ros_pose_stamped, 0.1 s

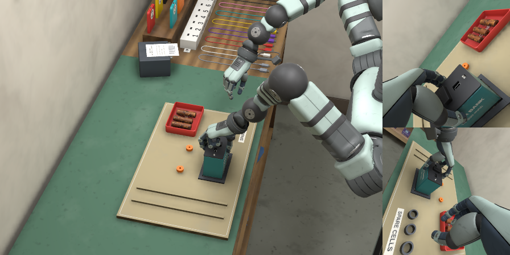R 464 -197 998, -1 0 -100, 58 81 0, 13, tips 12 22 104, 13 57 106, 6 37 62, -8 34 55. L 481 0 944, 2 0 -100, -100 -2 -2, 54, tips 13 -5 105, 20 -72 105, 5 -73 105, -8 -36 48. Base. Camera 265 1357 2236, 16 -73 -66, -97 -23 2
right_pose: {position: {x: 0.4636, y: -0.1968, z: 0.9980}, orientation: {x: -0.306, y: -0.952, z: 0.000, w: 0.004}}
right_gripper: {position: 0.0127}
right_thumb: {thumb_x: 0.0125, thumb_y: 0.0215, thumb_z: 0.1042}
right_index: {index_x: 0.0130, index_y: 0.0569, index_z: 0.1055}
right_middle: {middle_x: 0.0056, middle_y: 0.0368, middle_z: 0.0621}
right_ring: {ring_x: -0.0082, ring_y: 0.0338, ring_z: 0.0550}
left_pose: {position: {x: 0.4805, y: -0.0004, z: 0.9438}, orientation: {x: -0.715, y: 0.699, z: -0.005, w: 0.006}}
left_gripper: {position: 0.0544}
left_thumb: {thumb_x: 0.0126, thumb_y: -0.0054, thumb_z: 0.1047}
left_index: {index_x: 0.0201, index_y: -0.0722, index_z: 0.1054}
left_middle: {middle_x: 0.0053, middle_y: -0.0726, middle_z: 0.1050}
left_ring: {ring_x: -0.0084, ring_y: -0.0357, ring_z: 0.0483}
base: {forward: 0.0000, left: 0.0000, turn_left: 0.000}

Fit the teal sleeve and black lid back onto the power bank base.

right_pose: {position: {x: 0.4635, y: -0.1966, z: 0.9981}, orientation: {x: -0.306, y: -0.952, z: 0.000, w: 0.004}}
right_gripper: {position: 0.0121}
right_thumb: {thumb_x: 0.0126, thumb_y: 0.0218, thumb_z: 0.1043}
right_index: {index_x: 0.0129, index_y: 0.0568, index_z: 0.1055}
right_middle: {middle_x: 0.0055, middle_y: 0.0361, middle_z: 0.0617}
right_ring: {ring_x: -0.0082, ring_y: 0.0338, ring_z: 0.0551}
left_pose: {position: {x: 0.4803, y: -0.0001, z: 0.9422}, orientation: {x: -0.715, y: 0.699, z: -0.010, w: 0.006}}
left_gripper: {position: 0.0395}
left_thumb: {thumb_x: 0.0127, thumb_y: -0.0121, thumb_z: 0.1047}
left_index: {index_x: 0.0192, index_y: -0.0684, index_z: 0.1054}
left_middle: {middle_x: 0.0053, middle_y: -0.0689, middle_z: 0.1054}
left_ring: {ring_x: -0.0084, ring_y: -0.0357, ring_z: 0.0482}
base: {forward: -0.0002, left: -0.0001, turn_left: 0.000}
